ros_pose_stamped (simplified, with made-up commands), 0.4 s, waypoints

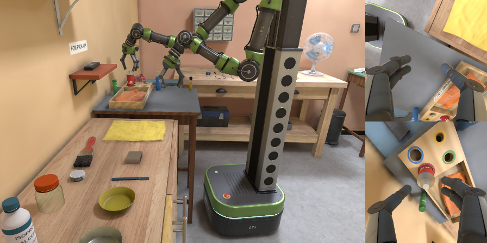R 739 -263 997, 1 0 -100, -82 57 0, 59, tips 0 -38 145, 12 37 147, -12 37 146. L 500 101 973, 0 0 -100, 98 22 0, 59, tips 0 39 145, 12 -38 146, -12 -38 146. Base. Camera 596 1343 1280, -12 -92 -38, -99 12 2
right_pose: {position: {x: 0.7394, y: -0.2625, z: 0.9966}, orientation: {x: -0.462, y: 0.887, z: 0.000, w: 0.004}}
right_gripper: {position: 0.0585}
right_thumb: {thumb_x: 0.0000, thumb_y: -0.0382, thumb_z: 0.1450}
right_index: {index_x: 0.0115, index_y: 0.0375, index_z: 0.1466}
right_middle: {middle_x: -0.0115, middle_y: 0.0373, middle_z: 0.1464}
left_pose: {position: {x: 0.4995, y: 0.1005, z: 0.9733}, orientation: {x: -0.625, y: -0.780, z: 0.000, w: 0.001}}
left_gripper: {position: 0.0593}
left_thumb: {thumb_x: 0.0000, thumb_y: 0.0387, thumb_z: 0.1454}
left_index: {index_x: 0.0115, index_y: -0.0375, index_z: 0.1465}
left_middle: {middle_x: -0.0115, middle_y: -0.0378, middle_z: 0.1465}
base: {forward: 0.0000, left: 0.0000, turn_left: 0.000}

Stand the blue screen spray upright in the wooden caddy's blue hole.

right_pose: {position: {x: 0.6378, y: -0.2844, z: 1.0316}, orientation: {x: -0.428, y: 0.904, z: 0.003, w: 0.000}}
right_gripper: {position: 0.0592}
right_thumb: {thumb_x: 0.0000, thumb_y: -0.0384, thumb_z: 0.1450}
right_index: {index_x: 0.0115, index_y: 0.0377, index_z: 0.1467}
right_middle: {middle_x: -0.0115, middle_y: 0.0372, middle_z: 0.1464}
left_pose: {position: {x: 0.4997, y: 0.1007, z: 0.9731}, orientation: {x: -0.626, y: -0.780, z: -0.003, w: -0.002}}
left_gripper: {position: 0.0596}
left_thumb: {thumb_x: 0.0000, thumb_y: 0.0393, thumb_z: 0.1454}
left_index: {index_x: 0.0115, index_y: -0.0378, index_z: 0.1465}
left_middle: {middle_x: -0.0115, middle_y: -0.0381, middle_z: 0.1465}
base: {forward: -0.0004, left: 0.0008, turn_left: 0.000}
